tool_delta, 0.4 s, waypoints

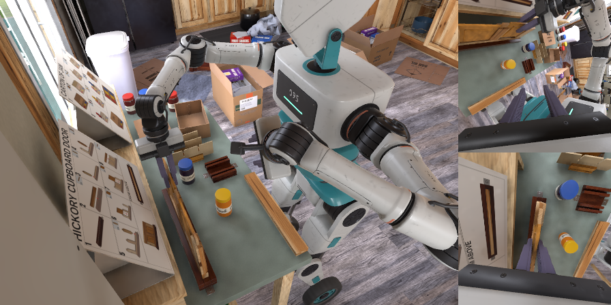R -210 720 632, 7 98 -16, 91 0 41, 13. L 48 550 580, -18 71 68, -17 -71 69, 48. Base. Camera 1705, -3 69 72, 100 4 0

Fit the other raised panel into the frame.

R503501521500500500487 L500500500 B500500500
